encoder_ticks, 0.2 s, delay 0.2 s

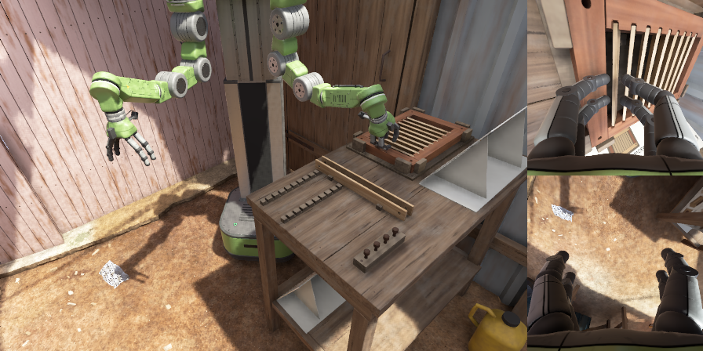R joints 15 5 72 39 113 156 17, 542 -321 140, 0 0 -100, 15 99 0, 126, tips 18 -74 147, 18 74 147, -18 74 147, -18 -74 147. L joints 44 -17 73 49 99 131 35, 287 576 69, -38 37 -85, -60 60 53, 15, tips 18 16 146, 18 -16 146, -18 -15 146, -18 15 146. Torso joints 696. Base. Camera 1407 313 722, -79 -16 -59, -14 99 -7
2218,2104,2870,2488,3331,3824,2237,126,18,-74,147,18,74,147,-18,74,147,-18,-74,147,2544,1856,2879,2607,3176,3540,2449,15,18,16,146,18,-16,146,-18,-15,146,-18,15,146,696,0,0,2048

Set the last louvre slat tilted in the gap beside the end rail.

2218,2105,2869,2488,3331,3824,2237,126,18,-74,147,18,74,147,-18,74,147,-18,-74,147,2481,1871,2964,2546,3095,3667,2395,16,18,16,146,18,-16,146,-18,-17,147,-18,15,146,696,0,0,2048
